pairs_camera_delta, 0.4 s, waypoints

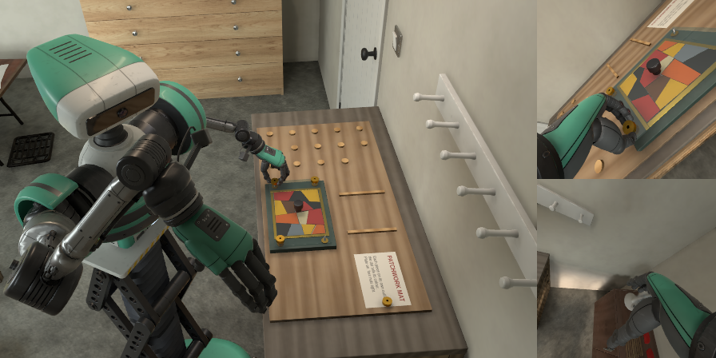R -50 144 790, 3 75 66, 89 28 -36, 96, tips 15 -12 123, 21 106 124, 4 106 125, -13 107 122, -28 104 102. L 20 4 1894, 2 75 66, -99 -6 10, 19, tips 16 -30 124, 24 -64 126, 6 -65 125, -11 -43 56, -22 -42 50. Base. Camera 1319, -4 -75 -66

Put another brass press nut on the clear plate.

R: position x=+0 y=+0 z=+0 | L: position x=+0 y=-2 z=+1 rotation rx=+1.1 ry=+30.5 rz=+26.1 grip=-15 thumb thumb_x=+0 thumb_y=-12 thumb_z=-3 index index_x=-2 index_y=+8 index_z=-3 middle middle_x=+0 middle_y=+8 middle_z=-3 ring ring_x=+0 ring_y=+0 ring_z=+0 little little_x=+1 little_y=+0 little_z=+1 | base forward=+0 left=+0 turn_left=+0.0
